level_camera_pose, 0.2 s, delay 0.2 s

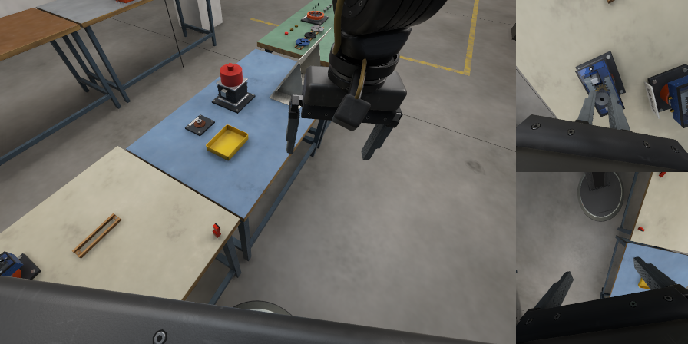R 113 268 245, 0 100 0, -99 0 12, 110. L -757 645 143, 0 100 0, 37 0 -93, 22. Camera 761, 0 81 59, 100 0 0
R528567311500600500401500512110 L311661286500600500537500407022

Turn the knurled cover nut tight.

L311661286500600500537500407037
